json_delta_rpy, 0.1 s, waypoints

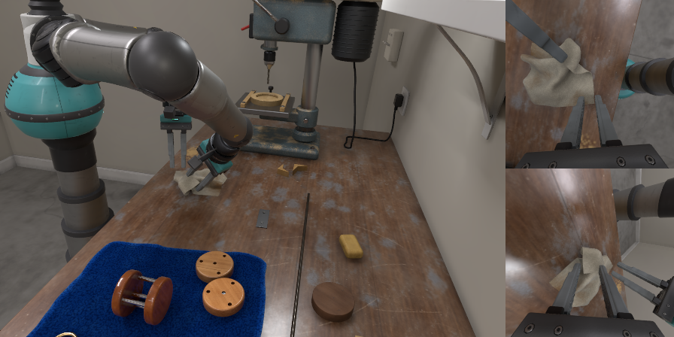R 247 -209 33, -16 61 -77, -21 75 63, 35. L 244 -96 31, -10 -18 -98, -89 46 1, 20. Camera -61 -915 466, 50 73 -46, 84 -55 4

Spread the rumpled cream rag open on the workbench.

{"right": {"rotation": {"roll": -0.2, "pitch": 0.3, "yaw": 0.0}, "grip": 0.00}, "left": {"rotation": {"roll": 0.2, "pitch": -0.2, "yaw": -0.4}}}
